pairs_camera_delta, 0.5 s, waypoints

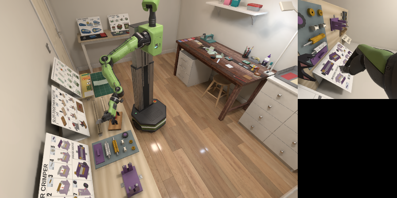R -305 141 915, -77 64 1, 47 58 -67, 0, tips 15 39 124, 17 51 126, 6 45 63, -10 43 56. Base. Camera 940, 0 -73 -69

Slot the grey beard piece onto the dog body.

position x=+53 y=-52 z=+36 rotation rx=-4.1 ry=+26.5 rz=+5.9 grip=+1 thumb thumb_x=+3 thumb_y=+11 thumb_z=-3 index index_x=+2 index_y=-9 index_z=-3 middle middle_x=+0 middle_y=+0 middle_z=+0 ring ring_x=+0 ring_y=+0 ring_z=+0 | base forward=+0 left=+0 turn_left=+0.0
